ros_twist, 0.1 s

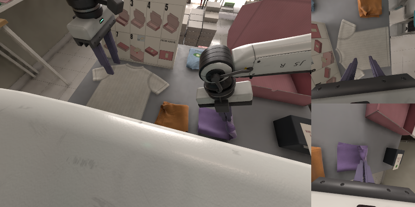R 343 -198 874, 0 -54 -84, 1 -84 54, 3. L 399 251 963, 0 0 -100, -100 0 0, 46. Base. Head 15 62. Camera 132 17 1263, 45 12 -88, 26 -97 0

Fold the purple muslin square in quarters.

right_twist: {linear: {x: 0.005, y: 0.082, z: -0.048}, angular: {x: -0.44, y: 0.00, z: 0.02}}
right_gripper: {position: 0.000}
left_twist: {linear: {x: 0.000, y: 0.000, z: 0.000}, angular: {x: 0.00, y: 0.00, z: 0.00}}
left_gripper: {position: 0.046}
cmd_vel: {linear: {x: 0.000, y: 0.000}, angular: {z: 0.00}}
head: {pan: 0.00, tilt: 0.00}
